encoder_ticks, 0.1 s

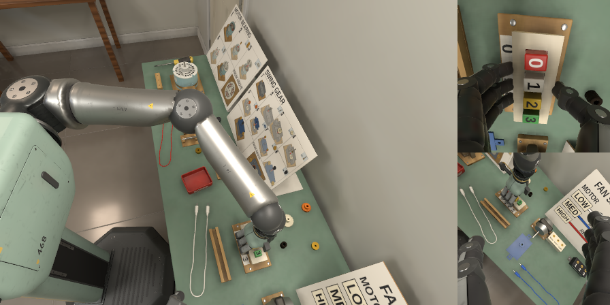R joints 115 72 -74 139 -73 11 -172, 464 -188 1187, 54 42 -73, 83 -44 36, 126, tips 0 -75 145, 23 74 147, 0 74 147, -23 74 147. L joints 97 -1 -123 63 -63 23 -10, 601 14 844, -3 0 -100, 97 24 -3, 44, tips 0 31 144, 23 -31 146, 0 -31 146, -23 -31 146. Torso joints 719. Base. Camera 466 -182 1689, 6 54 -84, 100 -3 5
3354,2863,1210,3629,1216,2174,92,126,0,-75,145,23,74,147,0,74,147,-23,74,147,3150,2037,647,2762,1328,2307,1940,44,0,31,144,23,-31,146,0,-31,146,-23,-31,146,719,0,0,2048

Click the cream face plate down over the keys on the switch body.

3356,2861,1210,3627,1214,2176,92,126,0,-75,145,23,74,147,0,74,147,-23,74,147,3151,2037,647,2764,1325,2307,1940,29,0,-3,131,23,-11,141,0,-11,141,-23,-11,141,718,0,0,2048
